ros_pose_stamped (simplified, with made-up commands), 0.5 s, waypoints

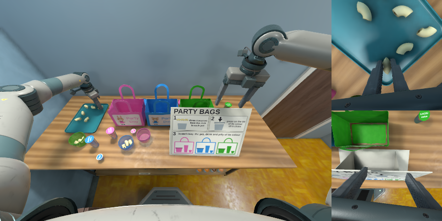R 502 -296 290, 0 0 -100, -14 -99 0, 96. L 725 518 23, 0 0 -100, 63 78 0, 20. Base. Head 0 49. Camera 135 0 659, 66 0 -75, 0 -100 0
right_pose: {position: {x: 0.5016, y: -0.2959, z: 0.2899}, orientation: {x: -0.997, y: 0.072, z: -0.002, w: 0.000}}
right_gripper: {position: 0.0962}
left_pose: {position: {x: 0.7249, y: 0.5181, z: 0.0229}, orientation: {x: -0.335, y: -0.942, z: -0.002, w: 0.001}}
left_gripper: {position: 0.0201}
base: {forward: 0.0000, left: 0.0000, turn_left: 0.000}
head: {pan: 0.001, tilt: 0.849}

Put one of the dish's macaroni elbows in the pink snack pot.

right_pose: {position: {x: 0.5015, y: -0.2961, z: 0.2900}, orientation: {x: -0.998, y: 0.068, z: -0.004, w: 0.000}}
left_pose: {position: {x: 0.7050, y: 0.4881, z: 0.1229}, orientation: {x: -0.335, y: -0.942, z: -0.003, w: 0.002}}
left_gripper: {position: 0.0170}
base: {forward: -0.0001, left: 0.0002, turn_left: 0.000}
